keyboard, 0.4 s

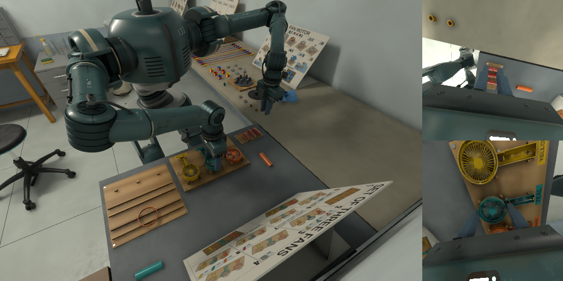R -2 550 471, 1 100 1, -45 0 89, 63. L 223 500 705, -1 100 0, 46 0 -89, 19. Base. Camera 592, -1 69 72, 100 2 0

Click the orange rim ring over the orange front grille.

R> r6 z11
